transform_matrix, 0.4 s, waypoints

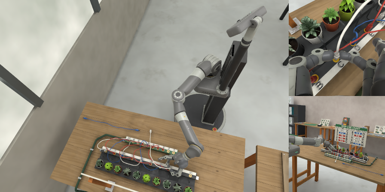R 204 823 77, 53 54 -66, 71 -70 0, 7, tips 0 -17 157, 30 94 176, 0 13 159, -30 99 175. Base. Camera 185 1044 1547, 22 -45 -86, -95 -29 -9
matrix: 0.467 0.711 0.525 0.204 0.468 -0.703 0.535 0.823 0.750 -0.004 -0.662 0.077; gripper: 0.007; thumb: 0.000 -0.017 0.157; index: 0.030 0.094 0.176; middle: 0.000 0.013 0.159; ring: -0.030 0.099 0.175
base: 0.000 0.000 0.000

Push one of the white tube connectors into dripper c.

matrix: 0.466 0.713 0.524 0.203 0.470 -0.702 0.536 0.822 0.749 -0.003 -0.662 0.074; gripper: 0.000; thumb: 0.000 -0.002 0.148; middle: 0.000 -0.011 0.144
